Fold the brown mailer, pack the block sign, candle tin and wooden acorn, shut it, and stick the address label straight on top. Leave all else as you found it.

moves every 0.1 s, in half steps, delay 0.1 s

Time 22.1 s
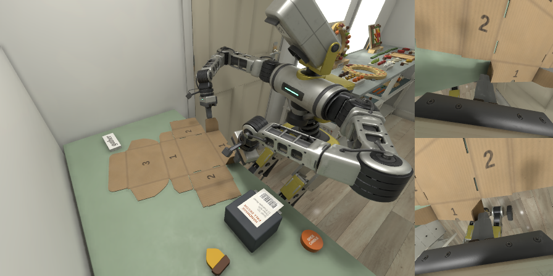C537 R509628454512593465469537587000e527572540 L531628392487593535469463587000e586569319

R519512446508500503500e458490452 L481514551491500498500
R517524452518500506500 L482526546482500494500
R514534463524500508500 L486534537476500492500
R510540475527500511500 L489538527472500491500
R505534484524500508500 L495534516476500492500
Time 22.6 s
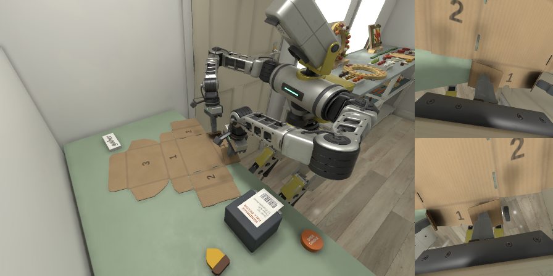C537 R514635442506598482467519592000e515569523 L527635404493598518467481592000e568567333

R503522492518500506500 L497524508482500494500
R500502500506500502500 L500504500494500498500
R499486504494500498500 L502484494506500502500
R494460518488500496500 L506458482512500504500
R486438535487500495500 L513438467513500505500e551478451
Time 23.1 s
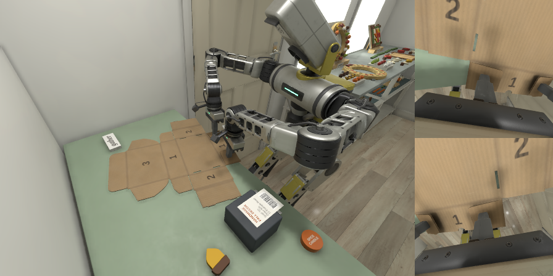C537 R513633443505599485467516593000e515568522 L527633403494599515467484593000e567566334

R479444557490500497500 L521446443510500503500e566480442
R471462573 L525464423e571488444
R459480572504500501500 L514478417496500499500
R444490558509500502500 L495490422492500497500
R428500527509500502500 L460500434492500497500
